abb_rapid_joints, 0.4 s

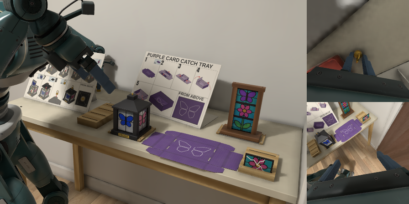R joints -8 62 58 132 -80 104 1, 318 -373 1166, 56 31 -77, 48 -87 -1, 110. L joints 72 88 -107 71 -79 57 -14, 306 646 829, -1 1 -100, 11 -99 -1, 27. Torso joints 438. Base. Camera 337 -1016 1352, 16 92 -35, 99 -16 5
T_ROB_R: MoveAbsJ [-8.2,62.1,58.1,132.4,-80.2,103.9,1.5], vmax, fine, tool0;
T_ROB_R: g_MoveTo 110.0;
T_ROB_L: MoveAbsJ [72.2,87.9,-107.3,71.1,-78.6,57.1,-13.7], vmax, fine, tool0;
T_ROB_L: g_MoveTo 26.9;
Set_torso [437.5];
Set_base [0.0,0.0,0.0];

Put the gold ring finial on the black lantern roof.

T_ROB_L: g_MoveTo 0.0;
Set_base [0.0,-0.1,0.0];
